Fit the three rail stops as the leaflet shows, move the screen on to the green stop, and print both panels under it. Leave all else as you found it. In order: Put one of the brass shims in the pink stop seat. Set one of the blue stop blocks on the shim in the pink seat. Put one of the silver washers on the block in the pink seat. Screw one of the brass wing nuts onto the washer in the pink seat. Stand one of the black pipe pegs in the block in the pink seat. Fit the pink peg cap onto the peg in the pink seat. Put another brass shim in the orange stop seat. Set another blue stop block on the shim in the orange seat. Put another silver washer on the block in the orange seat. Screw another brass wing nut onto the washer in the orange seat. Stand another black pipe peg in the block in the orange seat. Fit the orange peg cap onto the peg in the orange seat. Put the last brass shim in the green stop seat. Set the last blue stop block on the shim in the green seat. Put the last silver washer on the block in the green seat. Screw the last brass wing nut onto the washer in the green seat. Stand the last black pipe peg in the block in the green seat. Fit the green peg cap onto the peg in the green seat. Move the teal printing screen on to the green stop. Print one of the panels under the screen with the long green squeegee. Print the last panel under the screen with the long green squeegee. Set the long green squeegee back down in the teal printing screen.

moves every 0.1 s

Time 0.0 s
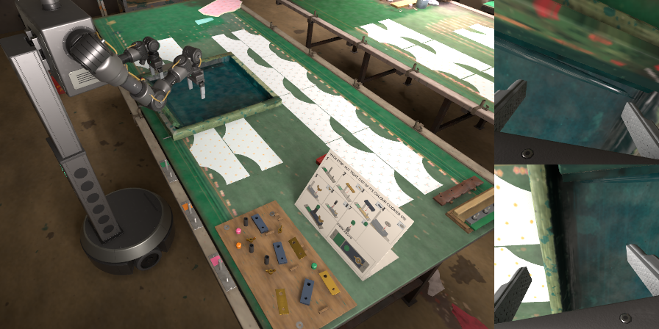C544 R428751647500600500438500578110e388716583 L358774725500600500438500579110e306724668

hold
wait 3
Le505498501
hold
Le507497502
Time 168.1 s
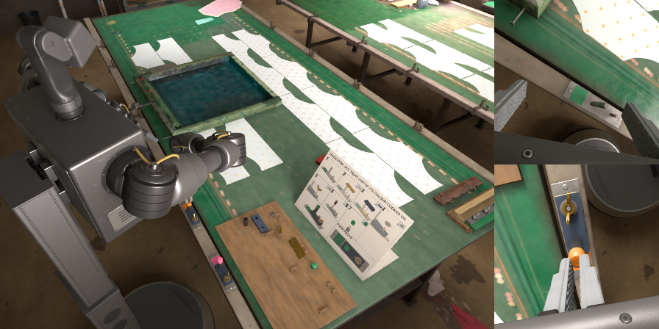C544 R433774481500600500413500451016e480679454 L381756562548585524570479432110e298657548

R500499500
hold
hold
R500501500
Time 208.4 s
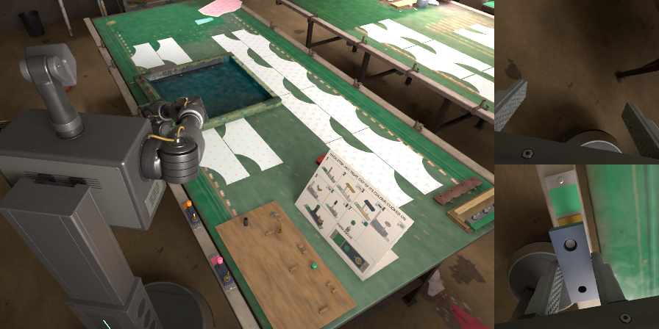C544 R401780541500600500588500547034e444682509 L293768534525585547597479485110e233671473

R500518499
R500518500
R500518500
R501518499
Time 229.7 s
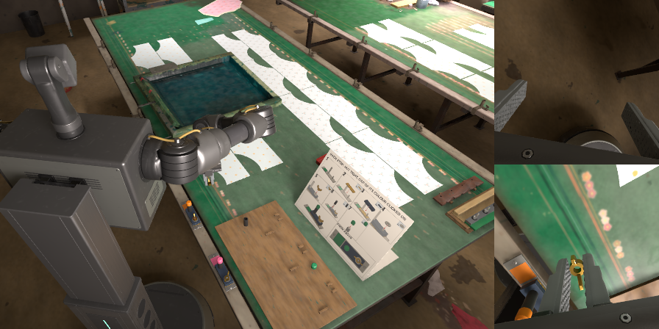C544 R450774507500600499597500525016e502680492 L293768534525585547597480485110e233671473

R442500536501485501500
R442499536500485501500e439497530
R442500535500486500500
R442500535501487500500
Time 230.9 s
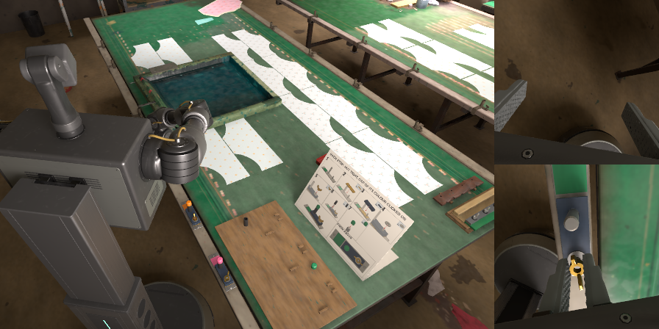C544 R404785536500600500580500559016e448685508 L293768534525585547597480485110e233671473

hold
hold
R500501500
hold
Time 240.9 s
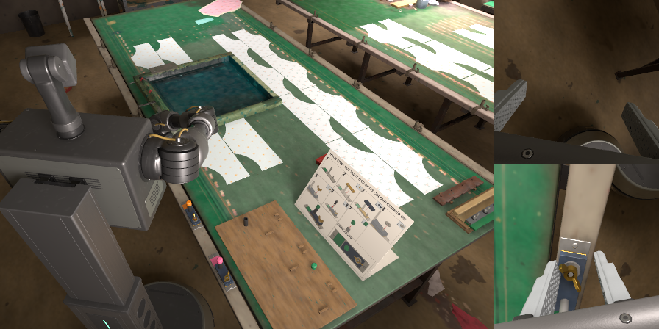C544 R405786530500600500438500422040e454691506 L293768534525585547597479485110e233671473

R495500486
R490500489
R486500491
R484500497
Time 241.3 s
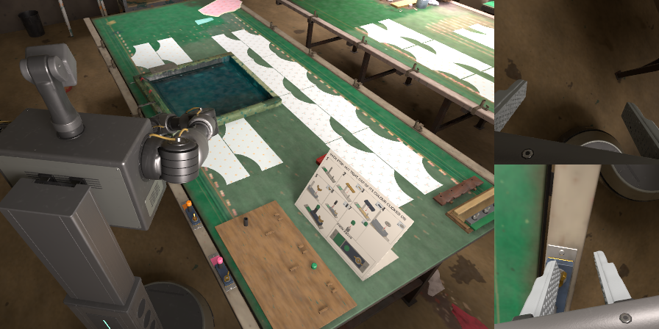C544 R402786526500600500438500422040e453692505 L293768535525585547597479485110e233671473

R484499501500498500490
R490493505500491500500
R498488507500481500500
R505490509500468501500
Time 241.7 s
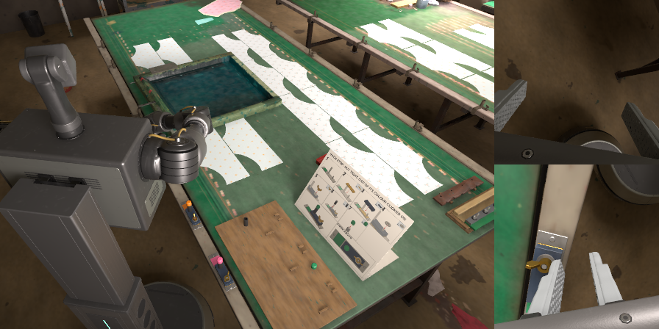C544 R398784527501600500448500415030e449690506 L293768534525585547597479485110e233671473

R508495511500458501500e501481507
R509499511500453500500
R508499512500452500500
R508500512500454500500
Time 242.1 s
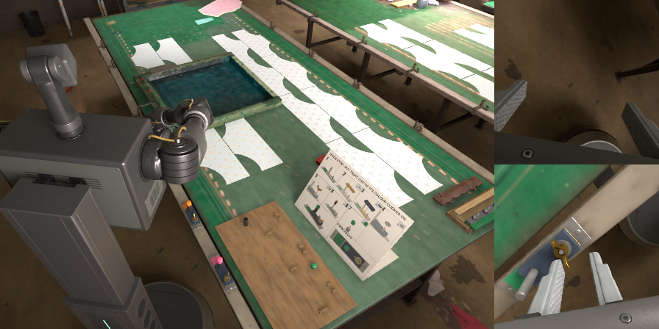C544 R402782532500600500509500400030e449683509 L293768534525585547597479485110e233671473

R509500512500458500500
R506500508500474500500
R503500503500489500500
hold
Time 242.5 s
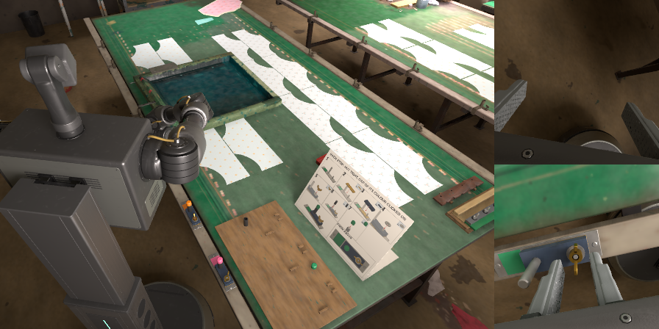C544 R404782535500600499547499412030e448680509 L293768534525585547597479485110e233671473

hold
hold
R500500500
hold
R500500499
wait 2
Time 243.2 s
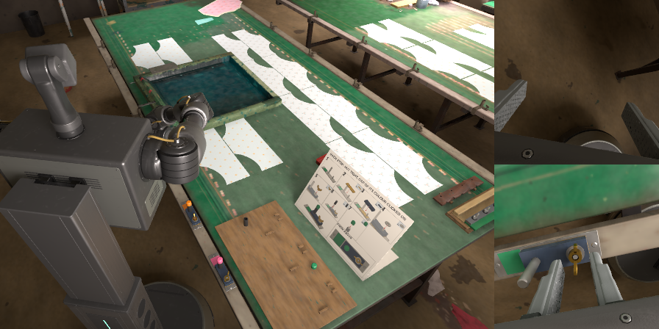C544 R404782535500600500547499412030e448680509 L293768534525585547597479485110e233671473

hold
R500505500
R500510500
R500513500
R500512500
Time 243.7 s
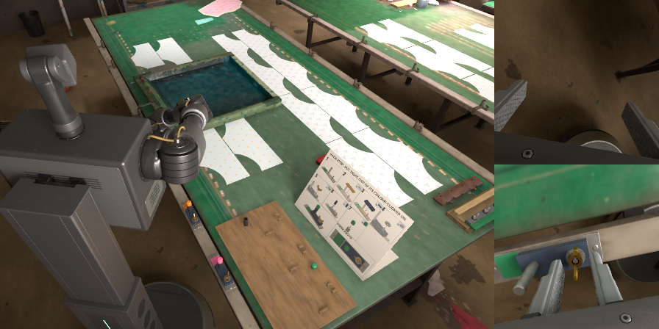C544 R404786535500600500547499412030e447682509 L293768534525585547597479485110e233671473

R500509499
hold
R500501500
R500500500501500500470
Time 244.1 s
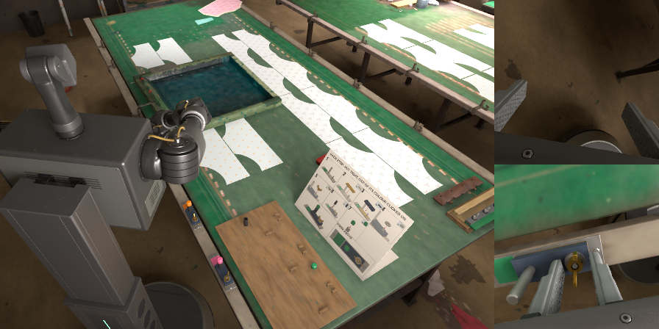C544 R404788535500600500547499412030e446684508 L293768534525585547597479485110e233671473

hold
hold
hold
R501500499499504500500
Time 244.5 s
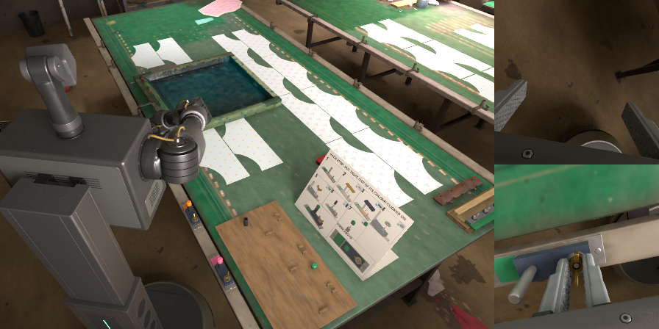C544 R404788535500600501547500412015e447684508 L293768535525585547597479485110e233671473

R501500499499522500500
R501500499500542500500e505509497
R501500499500554500500
R501500499500556500500
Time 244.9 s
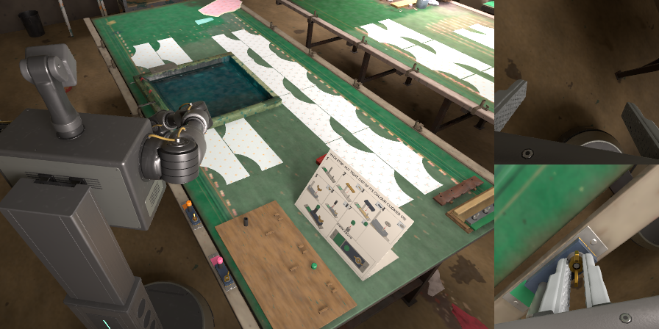C544 R404788535500600500490500400015e448687507 L293768535525585547597479485110e233671473

R501500499500557500500
R501500499500557501500
R501500499499556501500e504512495
R501500499499554500500
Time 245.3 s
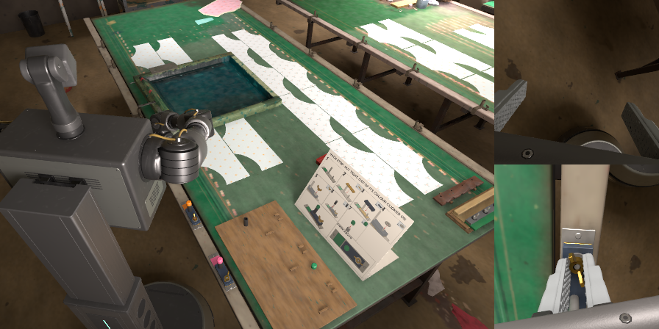C544 R404788535500600500422500437016e450693505 L293768534525585547597479485110e233671473

R500500499500545500500
R500500500500535500500
R500500500500529500500
R500500500500528500500
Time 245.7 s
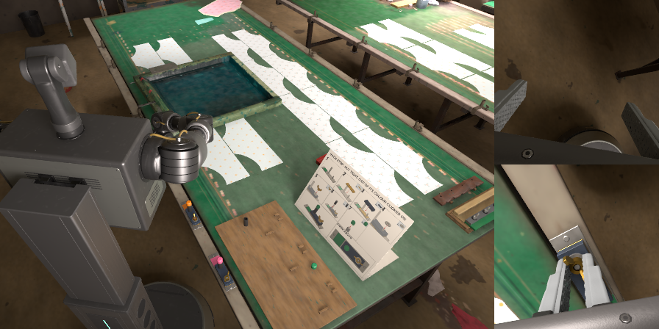C544 R404788535500600500402500481016e450697503 L293768534525585547597479485110e233671473

R500500500500528500500
R500500500500527500500
R501500500500518500500
hold
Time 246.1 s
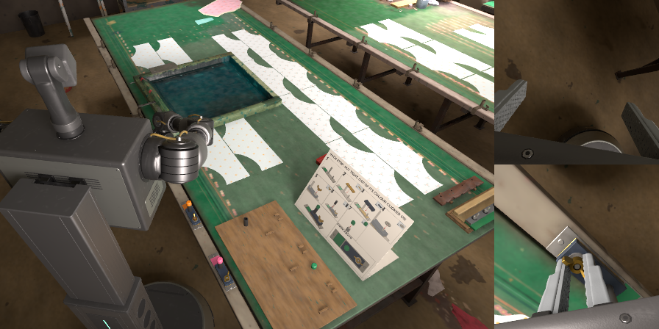C544 R404788535500600500400500508017e450699502 L293768534525585547597479485110e233671473

hold
R500500500500503499513
hold
hold
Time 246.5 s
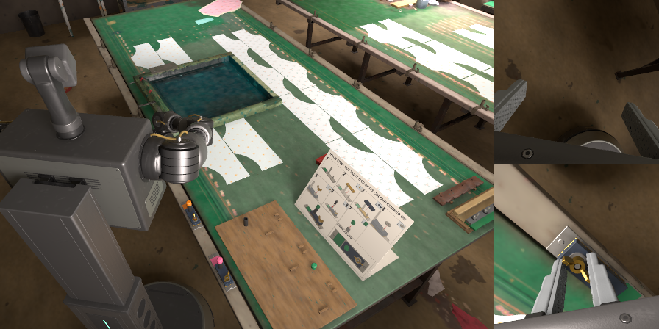C544 R404788535500600500400500510030e450699502 L293768534525585547597479485110e233671473

hold
R500498500
R500487500e505489504
R501473499500499500500e509477510
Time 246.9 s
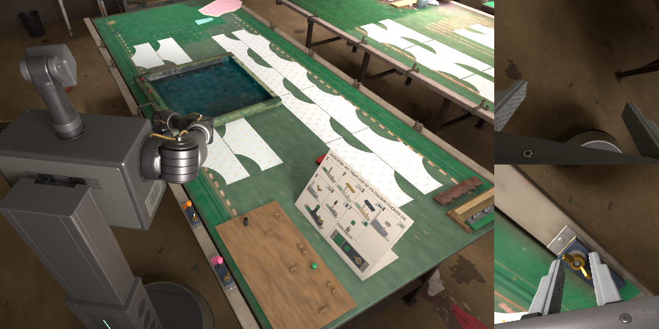C544 R404785535500600500401500511030e450698503 L293768535525585547597479485110e233671473

R505463496500498500500e518469512
R513461490500497500503e526466512
R528473480500495500500e540466508
R542487469500494500500e549467503
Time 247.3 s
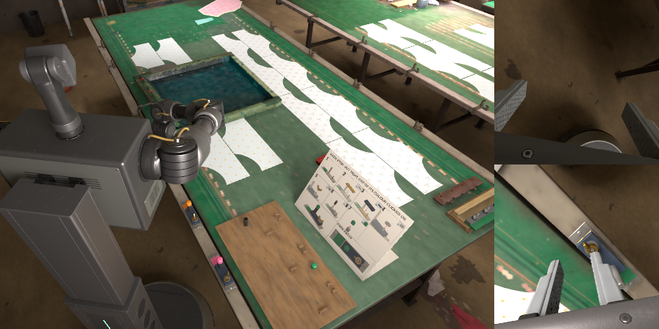C544 R411772530500600501400500505033e461685507 L293768534525585547597479485110e233671473

R550497462499493500500e555480494
R551499460499492500500e556491487
R550500460499492500500e554498482
R550500461499492500500e554499478
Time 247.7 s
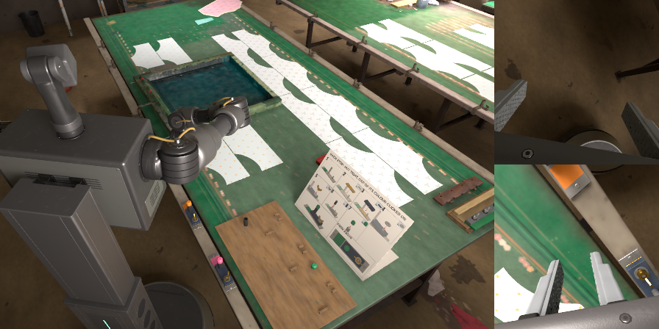C544 R432771513500600501400500494033e483679503 L293768534525585547597479485110e233671473

R550500462499492500500e554498474
R551501461499491500500e552498470
R551501461499491500500e550497467
R551501461500491500500e549497462
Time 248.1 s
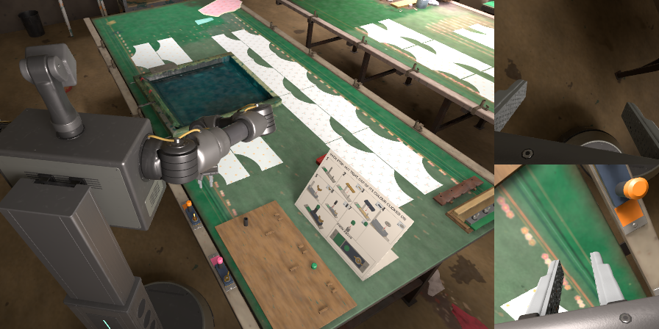C544 R452771497500600500402500482033e505678490 L293768534525585547597479485110e233671473

R550500462500492500500
R549499462500492500500
R549500462499492500500
R550501462500492500500
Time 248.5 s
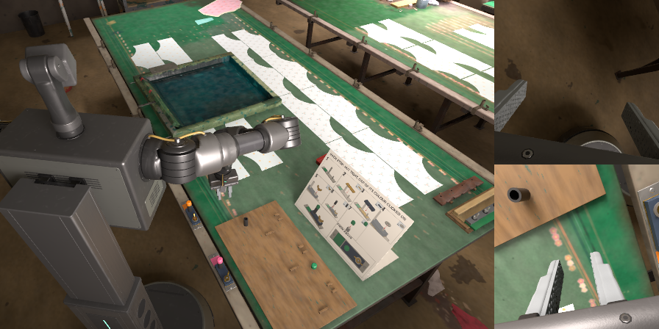C544 R472771482500600500404500471033e524676471 L293768534525585547597479485110e233671473

R550501462500492500500
R548504464500493500500
R538517471500494499500
R525530481500495499500
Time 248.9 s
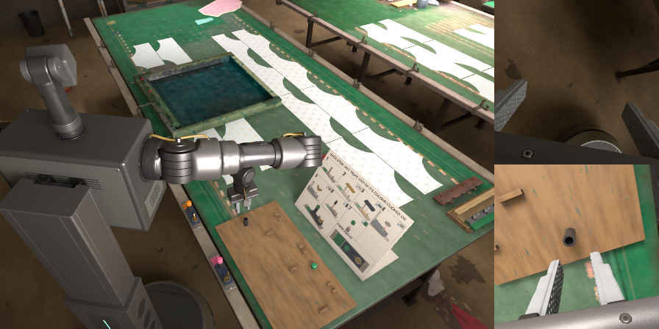C544 R490776468500600500408500462033e537674446 L293767534525585547597479485110e233671473

R512531491
R504523498500498500500
R500512500
R500504500500500500500
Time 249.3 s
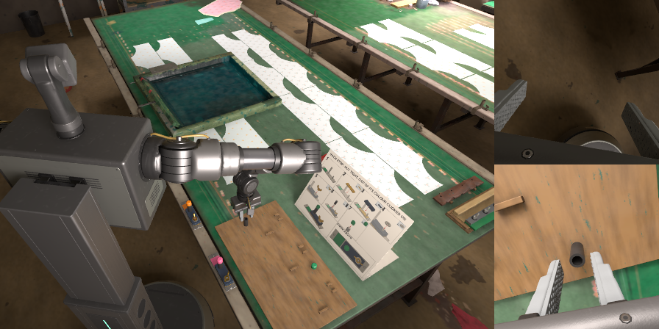C544 R492784467500600500409500459033e537678443 L293768535525585547597479485110e233671473

hold
hold
hold
hold
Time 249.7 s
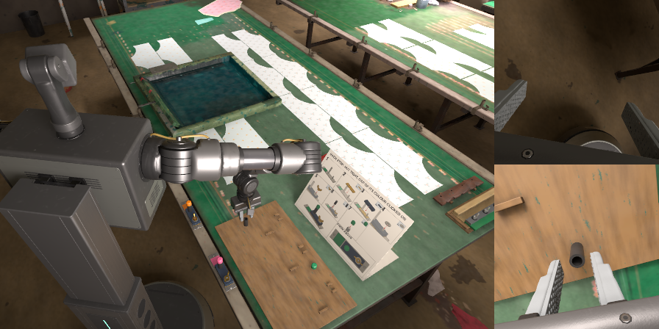C544 R492784467500600500408500460033e537678443 L293768534525585547597479485110e233671473

R499513502
R499524502
R500526501
R500520501
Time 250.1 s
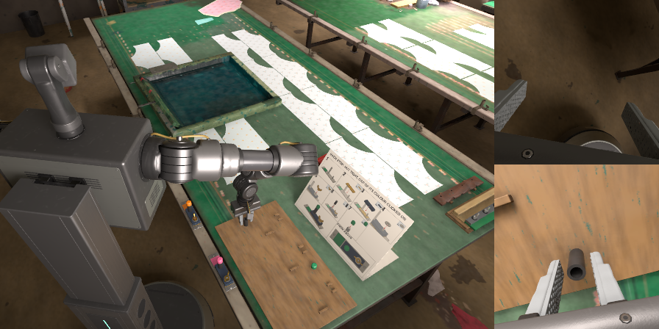C544 R492793467500600500409500460033e535683444 L293768534525585547597479485110e233671473

R500511500
R500504500500500500467
hold
hold
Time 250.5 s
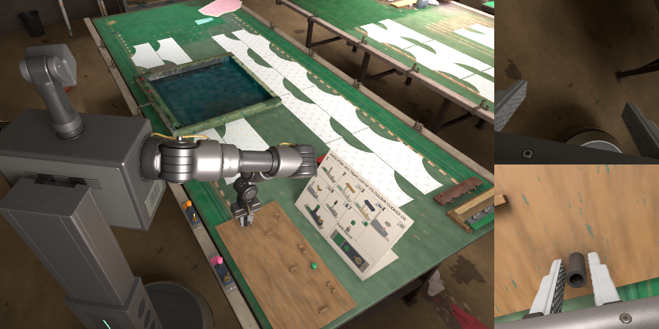C544 R492794467500600500409500460020e534684445 L293768534525585547597479485110e233671473

hold
hold
hold
R500498500
R500493500
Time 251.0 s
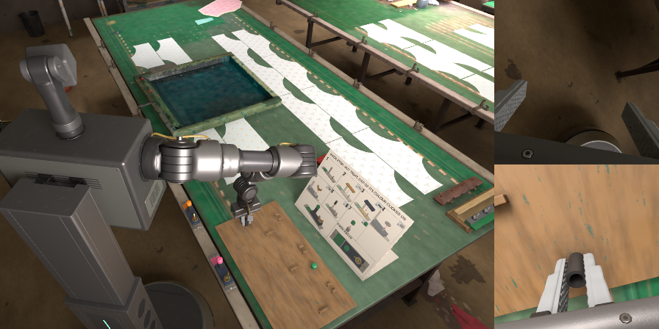C544 R492794467500600500409500460018e534684445 L293768534525585547597479485110e233671473

R500485500
R499470500
R498457502e507477498
R487453510500499500500e501479513
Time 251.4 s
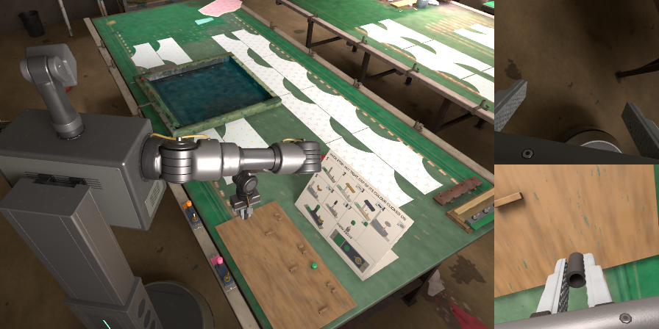C544 R491781468500600500409500460018e537678443 L293768534525585547597480485110e233671473

R475459520e493485532
R462475532500498500500e480497552
R455491538499498500500
R452499541499498500500
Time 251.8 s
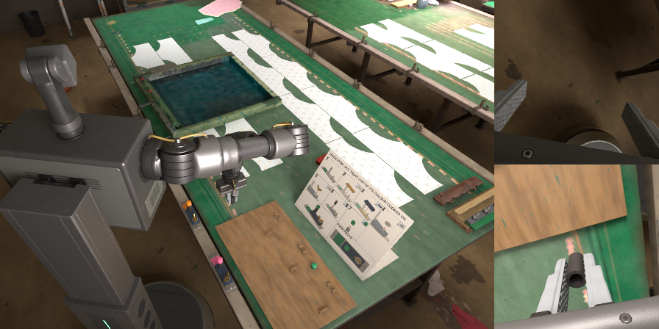C544 R475772481500600500410500457018e530676461 L293768534525585547597479485110e233671473

R451499541500498500500
R451499541
R451500540500498500500
R451500540500498500500e452501544
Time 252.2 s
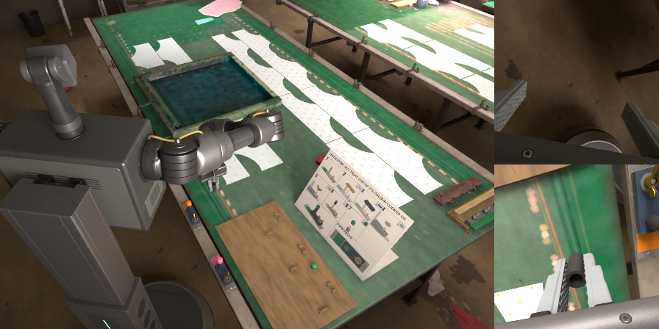C544 R455772498500600499411500455018e512679483 L293768534525585547597480485110e233671473

R452500540500498500500e450490543
R452499540501498500500e448489539
R452499540501498500500e448494532
R452499539500498500500
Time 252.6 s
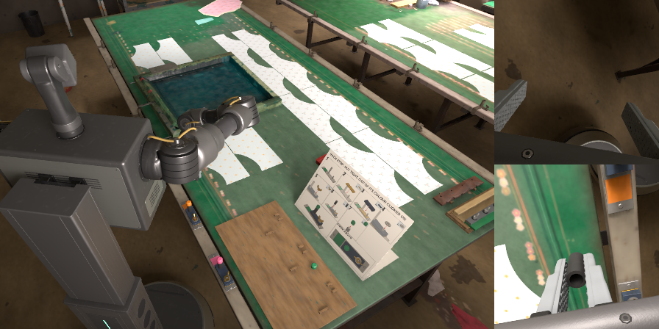C544 R436772515500600500412500452018e491677500 L293768534525585547597479485110e233671473

R452499540500498500500
R452500540501498500500
R452500540501498501500
R452500540501498501500
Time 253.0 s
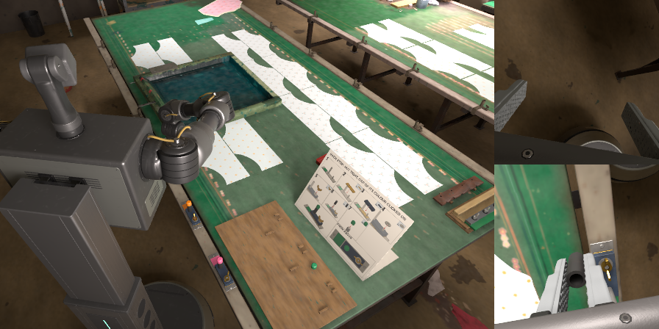C544 R416772532500600499413500450018e469677508 L293768534525585547597480485110e233671473

R452499540501498500500e436497509
R457500536e437496505
R464501531501499500500
R477504520
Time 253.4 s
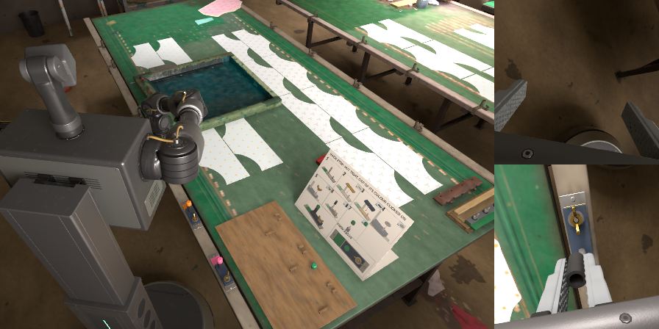C544 R399772545500600500414500448018e444676510 L293768534525585547597479485110e233671473

R487505512
R497504505
hold
hold
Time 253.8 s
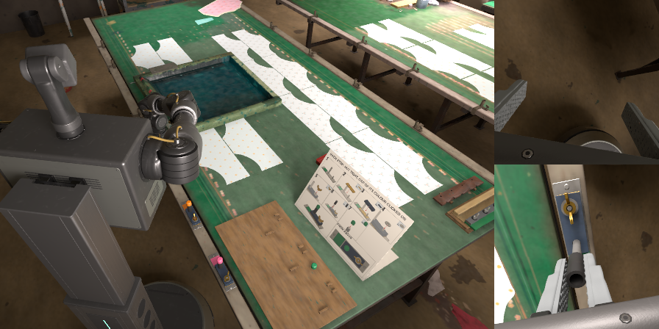C544 R398774547500600500414500448018e437678509 L293768534525585547597480485110e233671473

hold
hold
R500501499
hold
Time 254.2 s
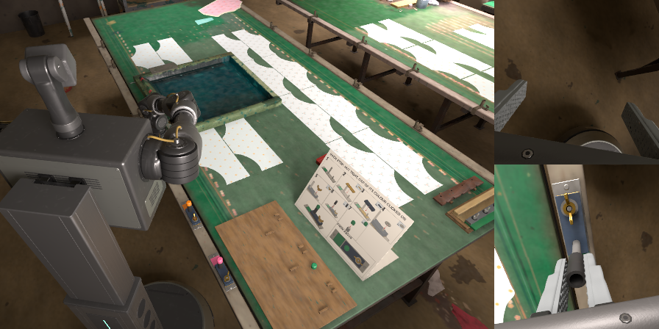C544 R397774547500600500414500448018e437678509 L293768534525585547597479485110e233671473

R500503499
R500504500
R500505500
R500504500
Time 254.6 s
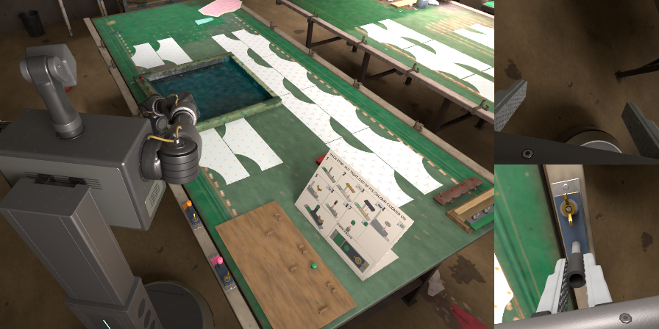C544 R397776547500600500414500448018e436679509 L293768534525585547597479485110e233671473

hold
hold
hold
R501507499
R501516499
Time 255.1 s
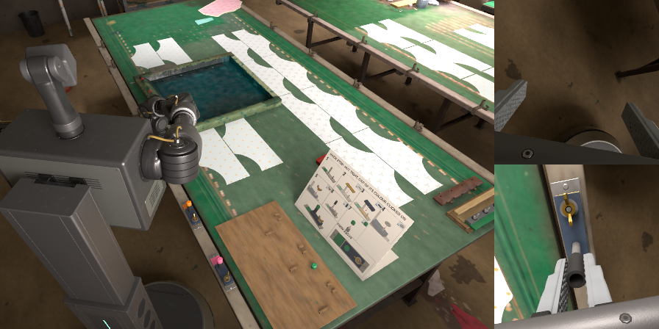C544 R397777547500600501414500448018e436680509 L293768534525585547597479485110e233671473

R501521499
R501521499
R501517499
R501514498
